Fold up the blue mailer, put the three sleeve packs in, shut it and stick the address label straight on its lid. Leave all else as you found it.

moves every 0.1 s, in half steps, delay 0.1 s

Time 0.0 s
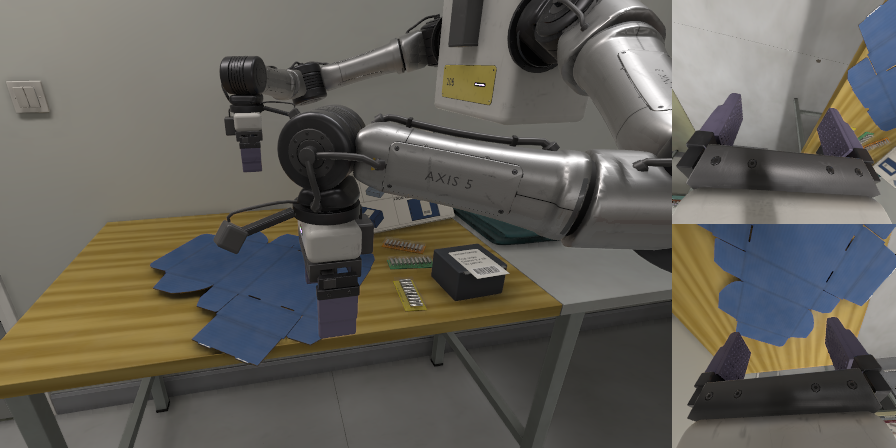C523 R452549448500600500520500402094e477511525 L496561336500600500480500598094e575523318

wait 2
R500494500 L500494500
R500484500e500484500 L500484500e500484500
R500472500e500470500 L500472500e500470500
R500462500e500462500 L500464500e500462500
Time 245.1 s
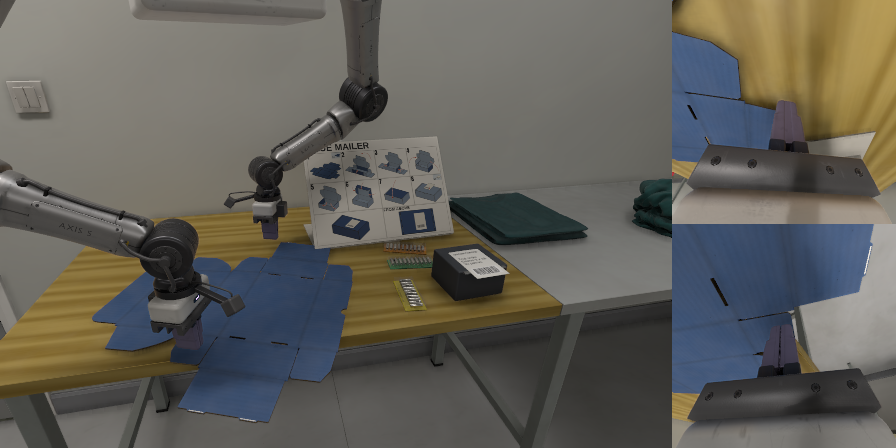C523 R436607371500600500484500401000e367517359 L453607476500600500516500599000e516518506

hold
hold
hold
hold
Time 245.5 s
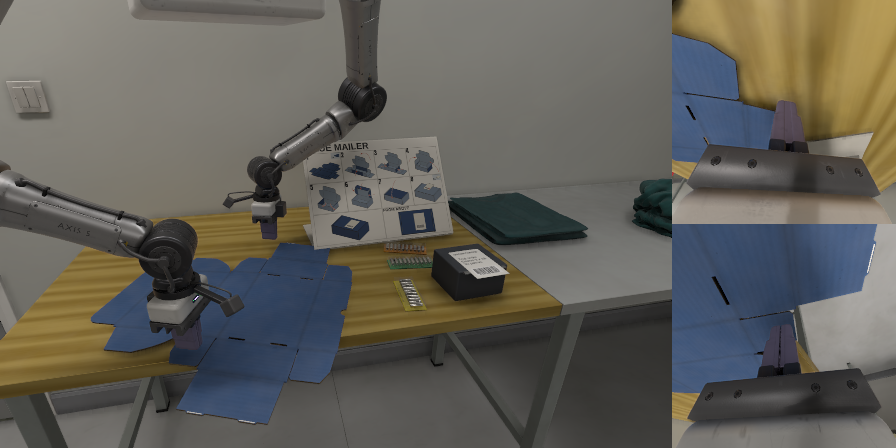C523 R436607371500600500484500401000e367517359 L453607476500600500516500599000e516518507

hold
hold
hold
R500502517500528500540 L509500507
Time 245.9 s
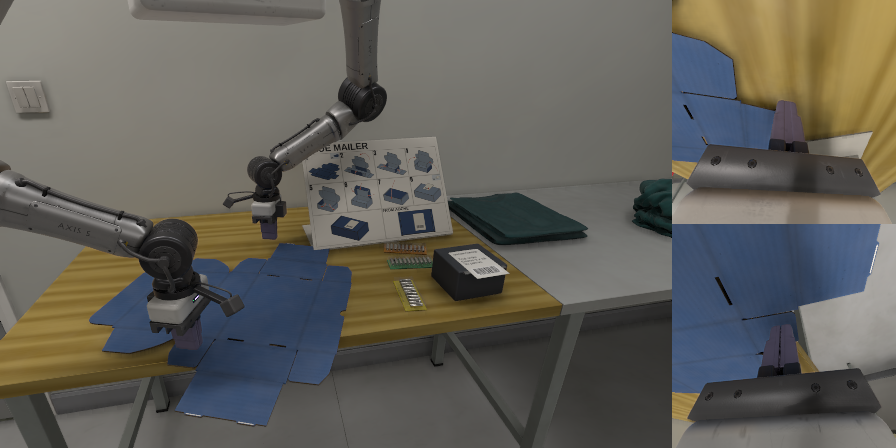C523 R436607371500600500484500401000e367517359 L453607476500600500516500599000e516518507

R500504534500556500540 L517498513500498500500
R501506544500566500540 L515498512
R500504540500568500540
R498504537500568500540 L499500496
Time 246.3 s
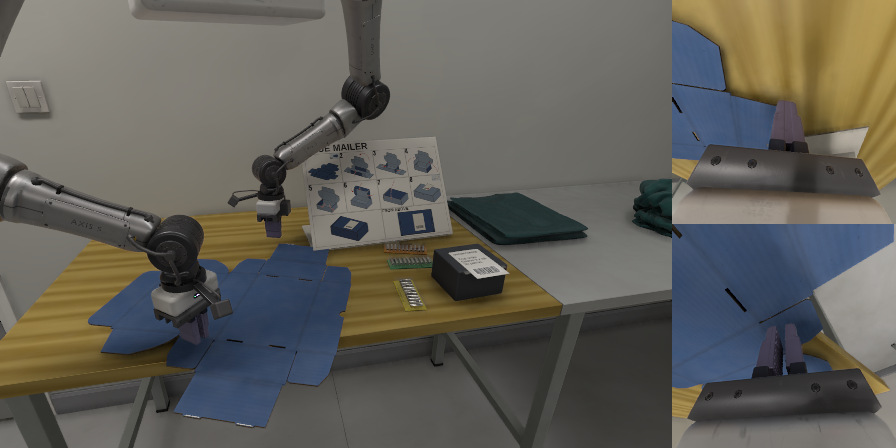C523 R436608378500600500447500415013e366520366 L455607478500600500515500599000e518517508

R499504539500568500540e492514571
R500504540498566501540
R500504540498566501540
R501504538500566500540
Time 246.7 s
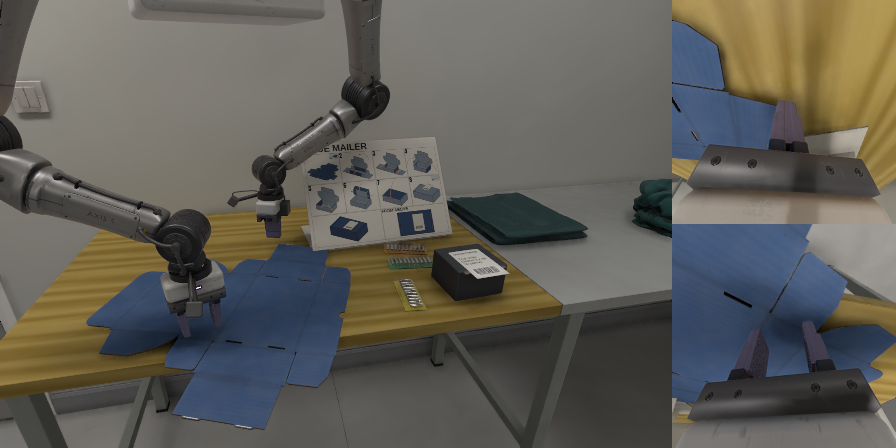C523 R435608386500600500412500452049e364522381 L455607478500600500515500599000e518517508

R499506539500566500540
R498506537500566500532
R500510534500564500500e506500575
R500522523498542501500e512502555
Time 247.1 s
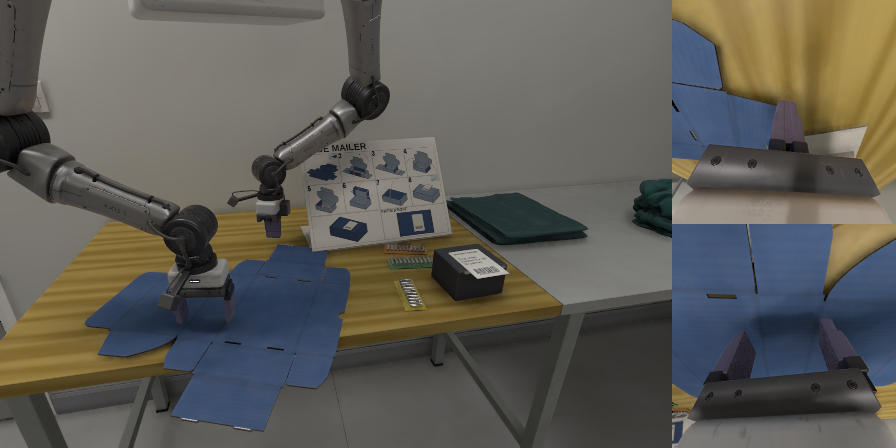C523 R435610394500600501400500501085e364523396 L455607478500600500515500599000e518517508

R498532513498518501500e516506526
R501526502
R500516500
R500514500
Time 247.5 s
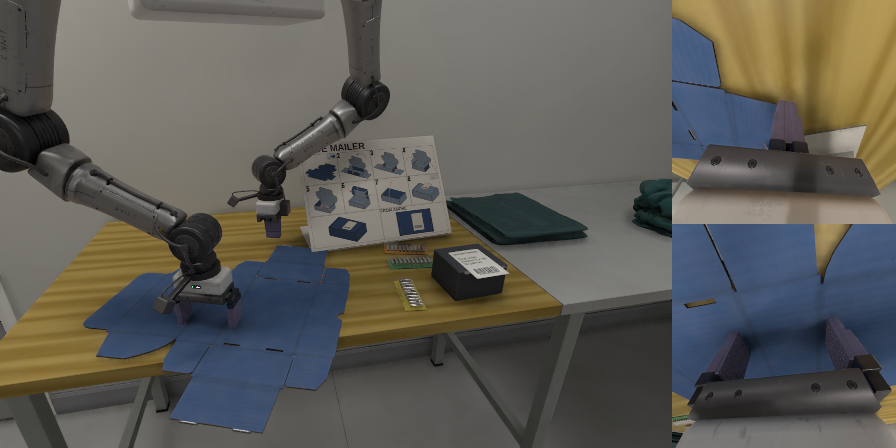C523 R435615397500600500401500515094e367524404 L455607478500600500515500599000e518517508

R500514500
R500512500500500500500
R501512502
R506512511
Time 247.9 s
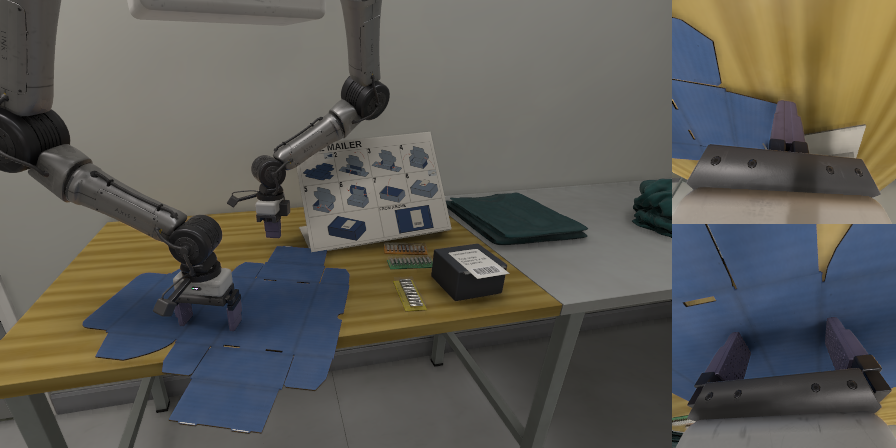C523 R435616397500600500401500515094e367524403 L455607478500600500515500599000e518517508

R512512521
R520512531
R523512541 L505498507502500499500
R524512542
